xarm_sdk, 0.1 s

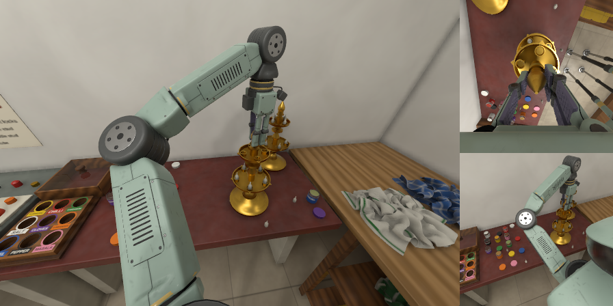R 616 -267 319, 0 0 -100, -100 0 0, 29. Base. Camera 238 -31 566, 76 -30 -58, -36 -93 0
arm.set_servo_cartesian([615.6, -267.2, 319.4, -180.0, 0.0, -90.2])
arm.set_gripper_position(208)
base.move(0.0, 0.0, 0.0)

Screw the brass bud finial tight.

arm.set_servo_cartesian([615.3, -268.1, 320.4, -180.0, 0.0, -116.2])
arm.set_gripper_position(124)
base.move(-0.2, 0.0, 0.0)
